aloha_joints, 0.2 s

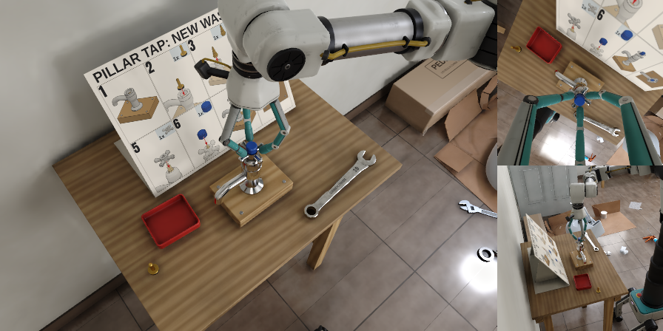R joints 70 35 -74 114 76 -100 160, 523 -84 1017, 0 1 -100, 10 -100 -1, 27, tips 0 -21 200, 17 10 200, -17 10 200. Torso joints 468. Base. Camera 177 175 1633, 43 -31 -85, -59 -81 0
[1.222, 0.611, -1.286, 1.990, 1.335, -1.751, 2.790, 0.16, 0.000, -0.021, 0.200, 0.017, 0.010, 0.200, -0.017, 0.010, 0.200, 0.468, 0.000, 0.000, 0.000]

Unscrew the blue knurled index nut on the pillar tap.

[1.220, 0.610, -1.284, 1.990, 1.332, -1.753, 2.823, 0.15, 0.000, -0.021, 0.200, 0.017, 0.010, 0.200, -0.017, 0.010, 0.200, 0.468, 0.000, 0.000, 0.000]
